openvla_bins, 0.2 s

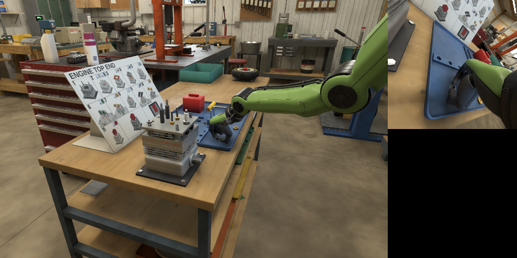R 99 44 908, 11 83 55, -65 -36 67, 4, tips 18 32 106, 18 59 108, 7 44 67, -10 41 60. Base. Camera 1240, -1 -91 -42

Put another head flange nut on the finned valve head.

128 127 128 128 128 128 3 128 128 128 128 128 128 128 128 128 128 128 128 128 128 128
